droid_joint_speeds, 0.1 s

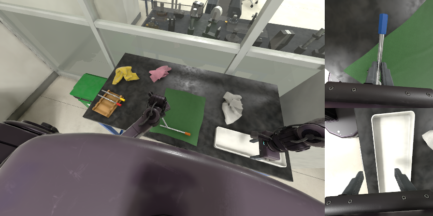R joints -49 110 7 116 -45 -6 36, 329 -388 933, 0 0 -100, 100 -4 0, 71. L joints -5 9 -31 105 28 -87 46, 420 111 883, 19 2 -98, 66 -74 11, 9. Torso joints 867. Base. Head 15 62. Camera 116 14 1558, 45 12 -88, 26 -97 0

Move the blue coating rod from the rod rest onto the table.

[0.00, 0.00, 0.00, 0.00, 0.00, 0.00, 0.00, 0.35, 0.32, -0.08, -0.54, -0.32, 0.43, -0.15, 0.72, 0.94, 0.000, 0.000, 0.000, 0.00, 0.00, 0.00]
